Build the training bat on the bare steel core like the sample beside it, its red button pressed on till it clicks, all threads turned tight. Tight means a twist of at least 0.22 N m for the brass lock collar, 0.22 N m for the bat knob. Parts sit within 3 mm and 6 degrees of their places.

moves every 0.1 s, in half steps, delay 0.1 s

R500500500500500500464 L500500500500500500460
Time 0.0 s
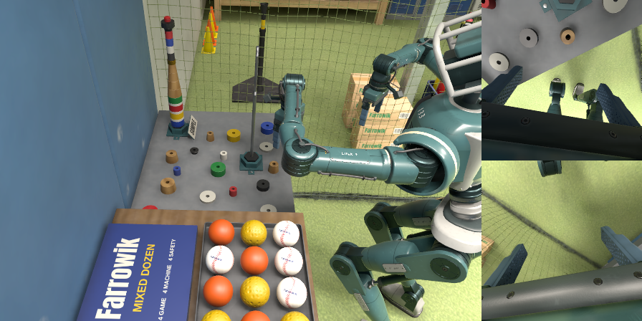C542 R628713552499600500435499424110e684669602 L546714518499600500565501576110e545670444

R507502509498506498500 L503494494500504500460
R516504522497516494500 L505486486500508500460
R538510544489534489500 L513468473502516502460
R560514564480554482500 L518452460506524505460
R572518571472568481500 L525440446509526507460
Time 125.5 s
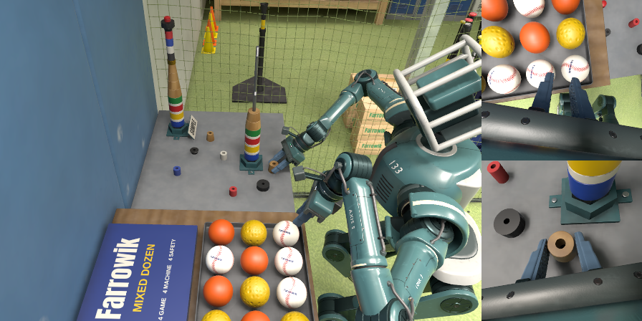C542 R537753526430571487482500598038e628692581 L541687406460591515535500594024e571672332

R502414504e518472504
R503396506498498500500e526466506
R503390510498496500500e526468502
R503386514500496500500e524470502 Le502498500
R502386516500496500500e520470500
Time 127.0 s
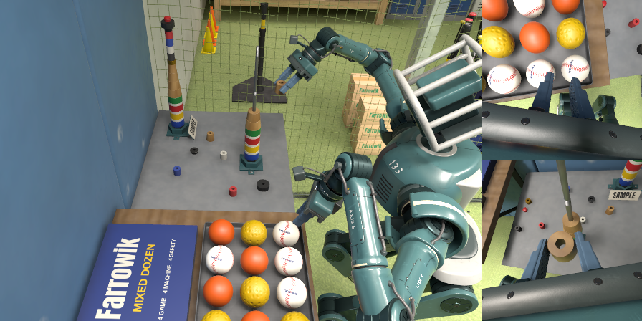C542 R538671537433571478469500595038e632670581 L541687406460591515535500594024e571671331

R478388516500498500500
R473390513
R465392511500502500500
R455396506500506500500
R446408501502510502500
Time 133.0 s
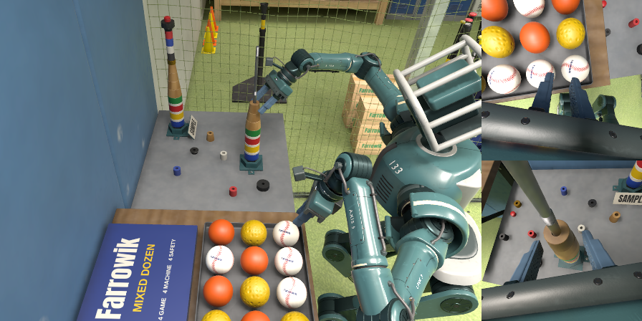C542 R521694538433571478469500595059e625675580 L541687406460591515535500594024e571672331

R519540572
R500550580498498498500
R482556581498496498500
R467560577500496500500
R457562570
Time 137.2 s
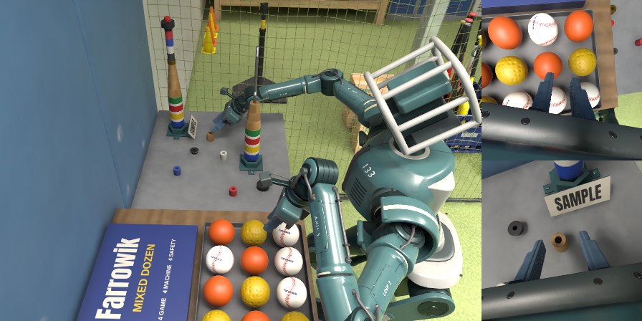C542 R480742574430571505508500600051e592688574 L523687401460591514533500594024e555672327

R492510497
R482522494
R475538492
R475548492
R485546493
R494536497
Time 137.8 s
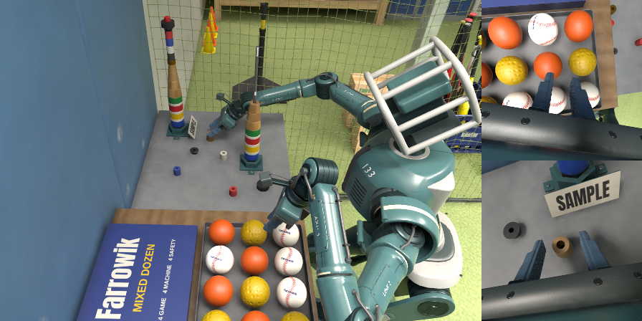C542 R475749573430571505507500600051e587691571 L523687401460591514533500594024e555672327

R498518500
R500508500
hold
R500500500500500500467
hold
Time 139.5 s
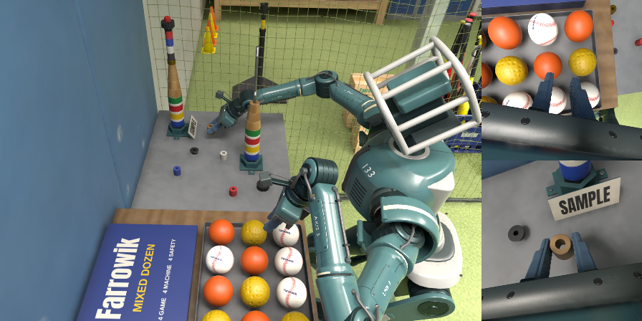C542 R475743572429571505507500600031e588688572 L523687401460591514533500594024e555672327

R522392498500494500500
R524392496500494500500
R527390494500494500500e525464508
R529392493500494500500e524464506
R529394491500494500500e522466504
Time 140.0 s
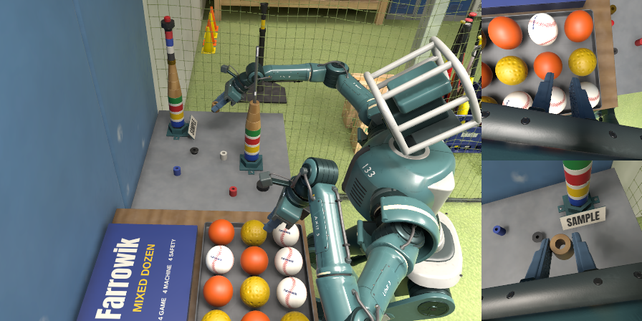C542 R481715572429570502502500600031e595680575 L523687401460591514533500594024e555671327

R531396489498494500500
R531394487500494500500
R534396483
R534398479500498498500
R536396477
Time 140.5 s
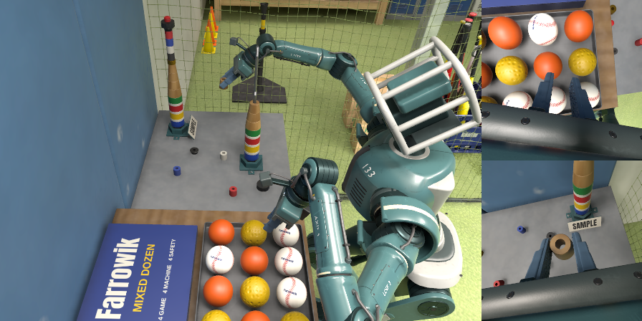C542 R489690569429570498497500600031e600672576 L523687401460591514533500594024e555672327

R535398475
R537400469
R537402465e503458488
R540402464
R540406460500502500500
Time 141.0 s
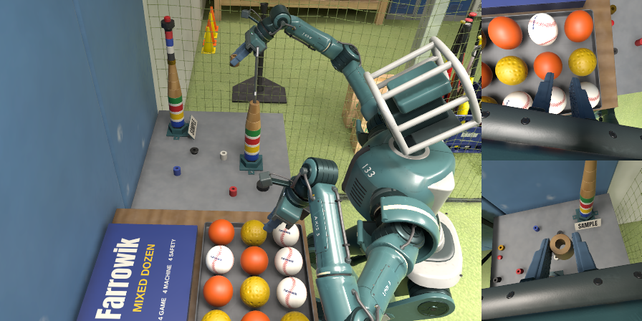C542 R498663562429571498497500600031e600663573 L523687401460591514533500594024e554672327

R540410456500506500500
R541412448500506500500
R540416443500506500500
R540424438500508500500
R538436435500510500500
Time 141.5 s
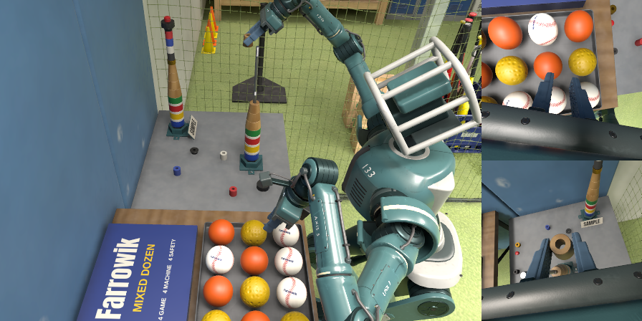C542 R510637549429571501501500600031e599651568 L523687401460591514533500594024e554672327

R530462443500508500500
R516488455500506500500e503478488
R505510472500504500500
R497518486
R496516496
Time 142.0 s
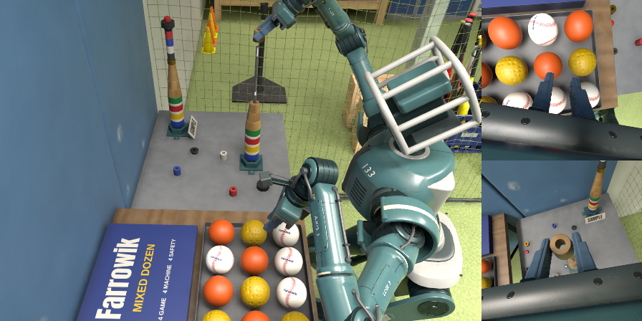C542 R517628535429571506508500600031e598643564 L523687401460591514533500594024e555671327

hold
hold
hold
R500502502
R501504506
R501508508
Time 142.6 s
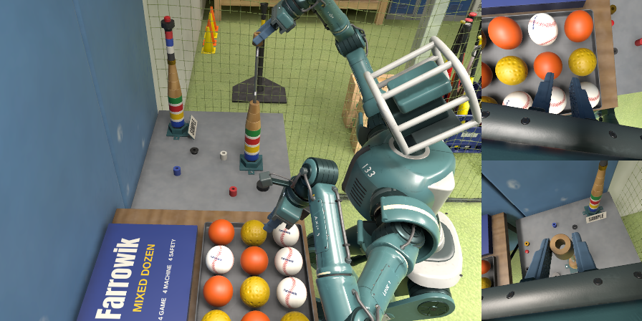C542 R516630535429571506508500600031e598644564 L523687401460591514533500594024e555671327

R499510506
R500512502
R500512500
R500512500
R500512500
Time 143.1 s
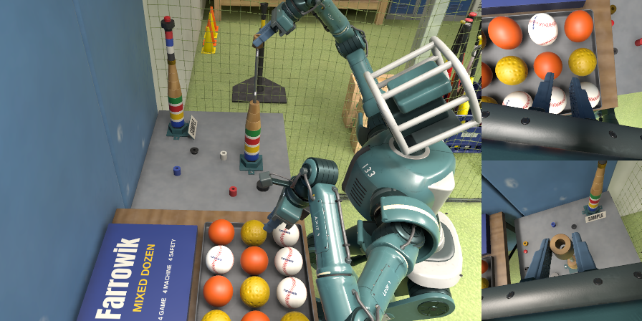C542 R516633536429571506508500600031e599646566 L523687401460591514533500594024e555671327

R500510500
R500506500
hold
hold
hold
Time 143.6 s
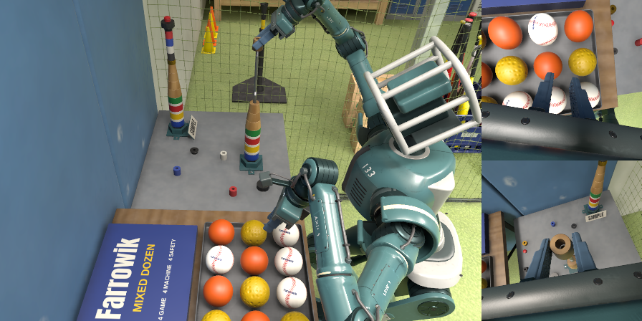C542 R516635536429571506508500600031e600647567 L523687401460591514533500594024e555671327

R500516500
R500534500
R500562500
R500586500
R500604500
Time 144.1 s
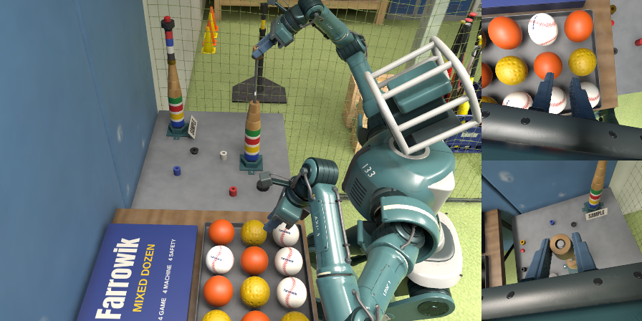C542 R516642536429571506508500600031e601651569 L523687401460591514533500594024e555671327

R500612500
R500612500e530548523
R502610500e530544519
R502600498e525538514
R500584498
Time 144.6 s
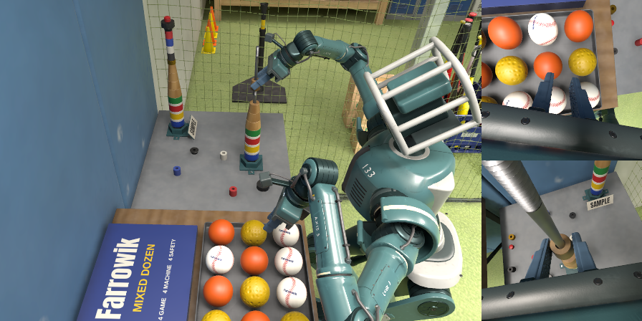C542 R516670536429571506508500600031e608664576 L523687401460591514533500594024e555672327

R500560500
R500538500498500500520
R500516500
R500506498
R500500500
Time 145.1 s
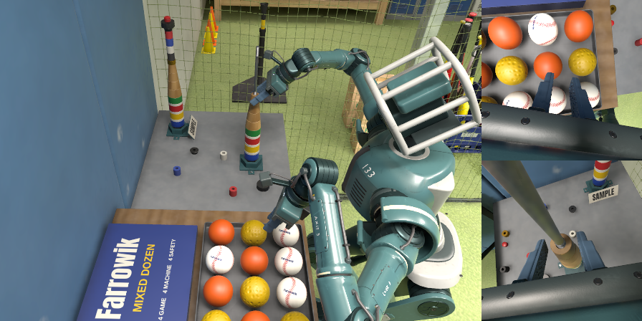C542 R516685536429570505508500600049e611670578 L523687401460591514533500594024e554672327

hold
hold
hold
R514496497
R529492495
R544490484500498500500
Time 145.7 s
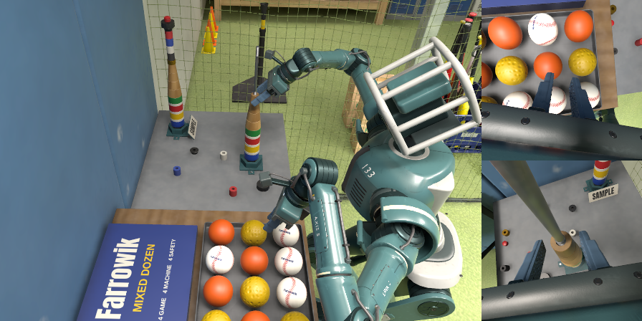C542 R517684536429571505508500600051e612670578 L523687401460591514533500594024e554672327

R551494471500496500497
R543506454502494500500
R524518440500492500500
R499534426500488498500
R480546418500486498500e443478487
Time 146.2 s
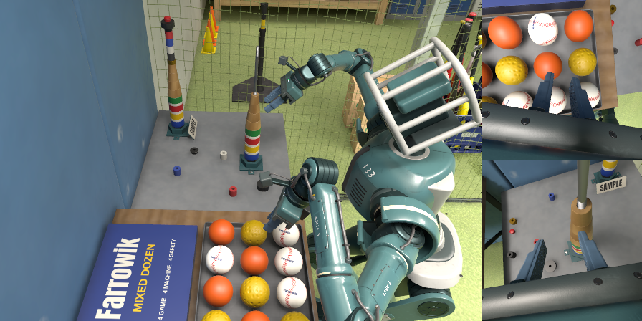C542 R527686525429570502503500600048e614670578 L523687401460591514533500594024e554672327

R462554414500486500500e427476481
R452556417500486500500e418484476
R445558424500488500500e414494472
R438558430500488500500e413500466
R434556433500490500500e415508464
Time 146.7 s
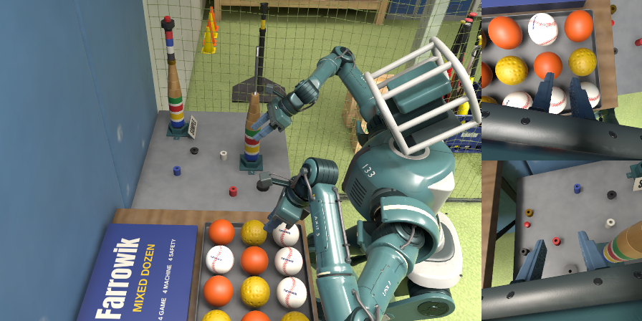C542 R518698505430571495492500600048e595666573 L523687401460591514533500594024e554672327

R432558435500492500500e416512458
R429560439500492502500e422516454
R427558443500492502500
R425558447
R425558447500496500500
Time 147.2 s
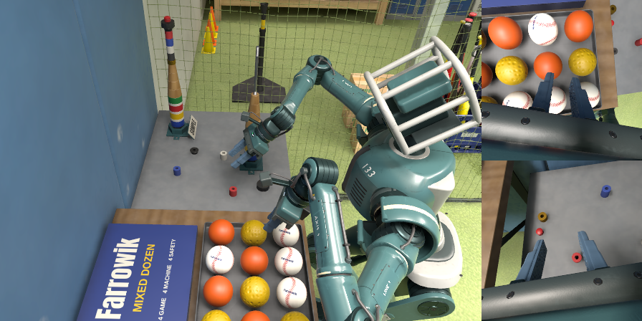C542 R498715487430571488483500599048e574669561 L523687401460591514533500594024e555671327

R425558449500496500500
R424558453
R422562454e448532435
R422562456500500502500
R427560463
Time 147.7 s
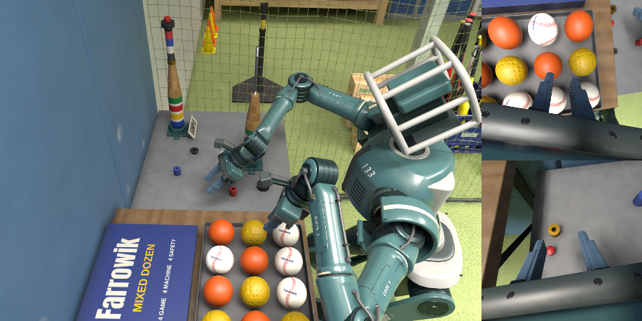C542 R478731474431571487481500598048e558678545 L523687401460591514533500594024e555671327

R439558470
R456546482
R471532491
R486516499
hold
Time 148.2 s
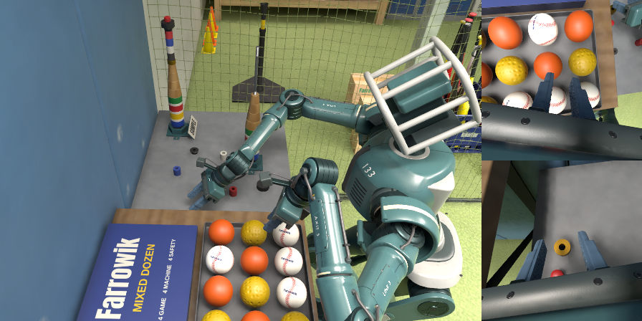C542 R466743467431571487481500598048e550687532 L523687401460591514533500594024e555671327

hold
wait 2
R496510498
R493522493
R491540491
R491548491
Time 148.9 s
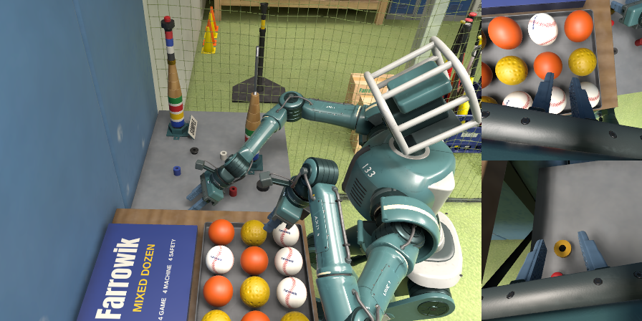C542 R465746467431571487481500598048e550689531 L523687401460591514533500594024e555672327

R497546494e496522484
R498532498
R500516500
R500506500
hold
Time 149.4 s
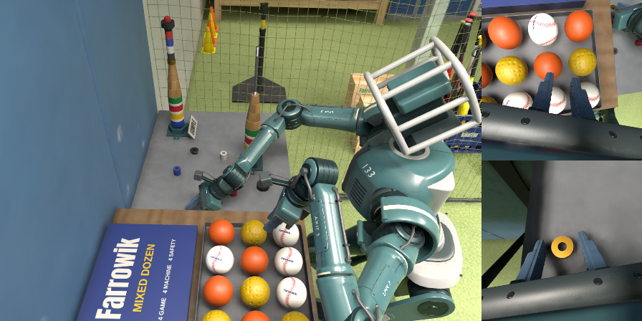C542 R464755465431571487481500598048e549694527 L523687401460591514533500594024e555672327

R500500500500500500468
hold
hold
hold
hold
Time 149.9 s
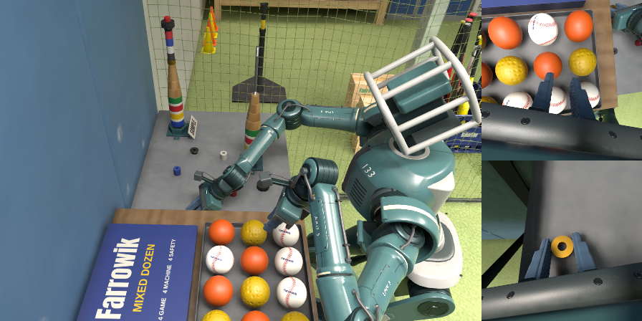C542 R464755465430571487481500598031e549694527 L523687401460591514533500594024e555672327

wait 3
R502484502500502500500
R504464502
R511434509500504500500
R521414514500506500500
R526398523500508500500e515438536
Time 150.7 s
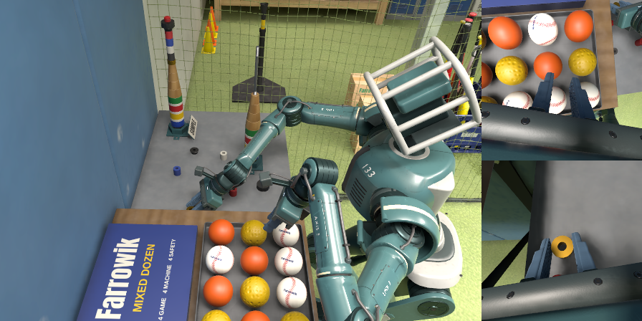C542 R465748466430571488483500599030e549690529 L523687401460591514533500594024e555672327

R532394525500508500500e518432538
R533394529500508500500e524434540
R535394533500508500500e526442539
R537396536500506498500e531442537
R539394538500506498500
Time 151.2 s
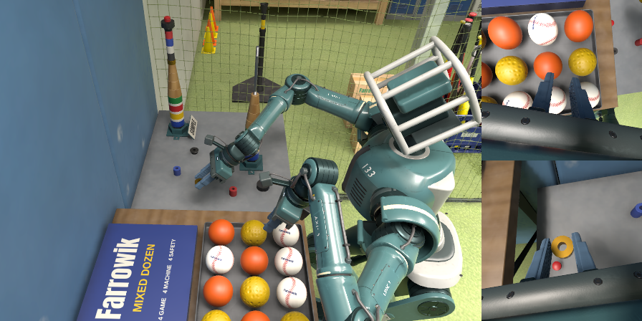C542 R473721473429570493490500599030e554674539 L523687401460591514533500594024e555672327

R538396540500506500500
R538398542500506500500
R538398544
R538400546500504500500
R539402550500504500500e546456528
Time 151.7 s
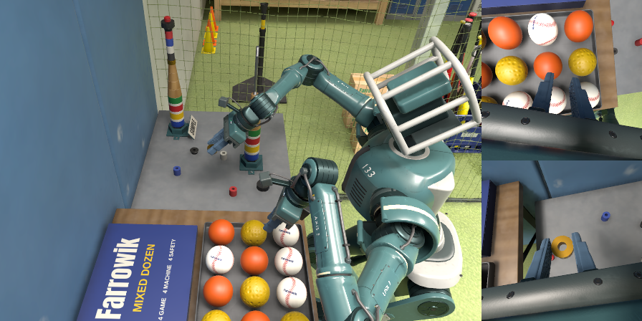C542 R484694484429570496494500600030e564661549 L523687401460591514533500594024e555672327

R539404550500504500500
R541402552500504500500
R541406554500504498500
R541406558
R542410560500504500500
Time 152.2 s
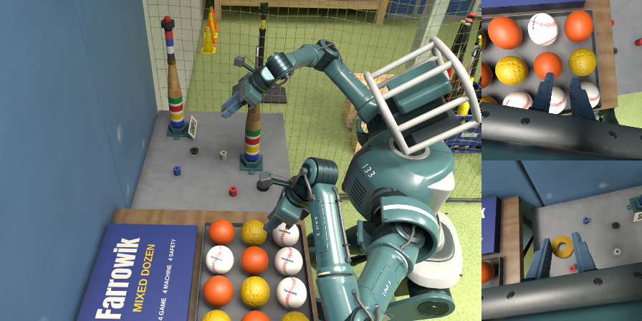C542 R494669497429571498498500600030e576652556 L523687401460591514533500594024e555672327

R542412562
R544412564500504500500
R544416568500504500500
R544420570500504500500e543480512
R543424574500506500500
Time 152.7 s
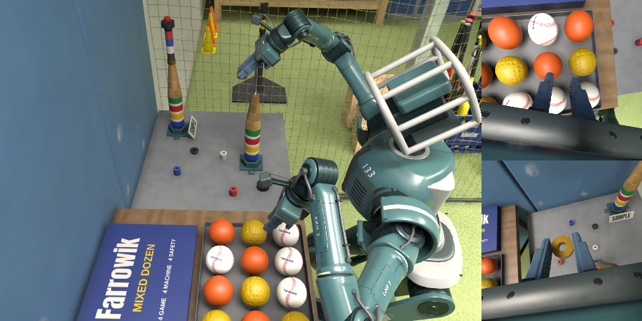C542 R505647512429571500500500600030e587647561 L523687401460591514533500594024e555672327

R543430578500506500500
R537448574500506500500
R528468563500506500500
R514492544500506500500
R504508524500506500500
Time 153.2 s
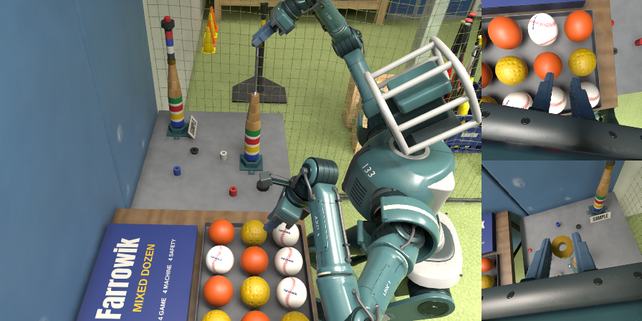C542 R516630533429571504506500600030e596645564 L523687401460591514533500594024e555672327

R499512510
hold
hold
R500500500
hold
R498504500
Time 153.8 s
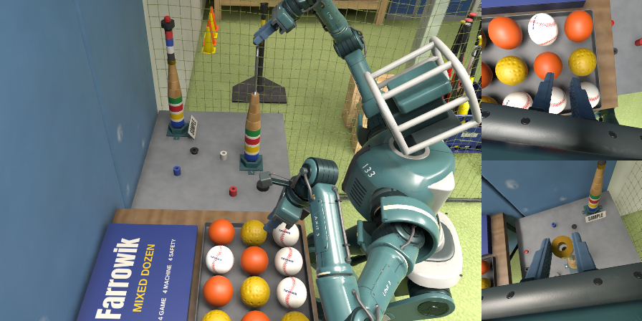C542 R517631536430571505508500600030e597646565 L523687401460591514533500594024e555672327

R498506498
R500510498502500500500
R500510500
R500512500
R500512500
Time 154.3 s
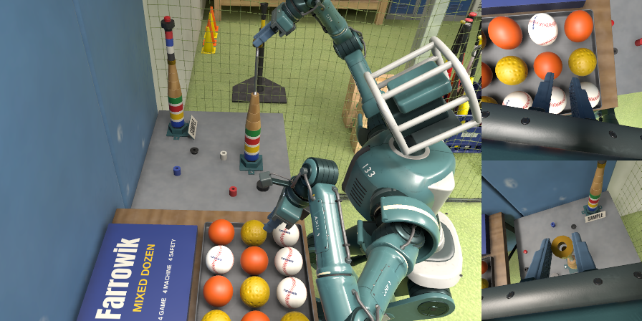C542 R516633536429571506508500600030e598647566 L523687401460591514533500594024e555672327

R500512500
R500510502
R500508500
hold
hold
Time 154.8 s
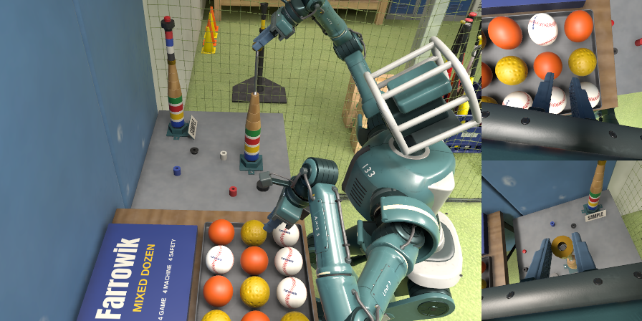C542 R516636536430571506508500600030e598649567 L523687401460591514533500594024e555672327

hold
R500514500
R500534500
R500564502
R500586502
R500604500e531552531
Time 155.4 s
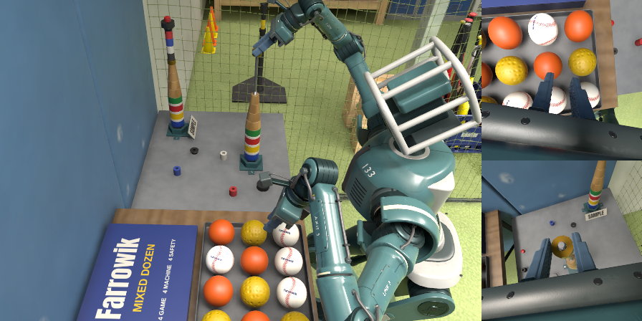C542 R516643536429571506508499600030e600653569 L523687401460591514533500594024e555672327

R502610498e534548527
R502600498e528542521
R500584500e523536516
R500560500
R502538498
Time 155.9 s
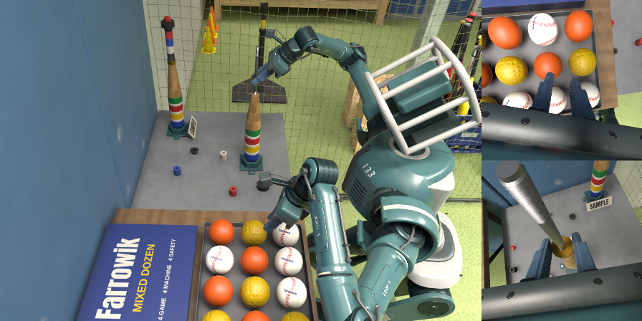C542 R516669536429571506508500600030e607664576 L523687401460591514533500594024e555672327

R502516498
R500504500
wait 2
R500500500
R500502500
R500506500
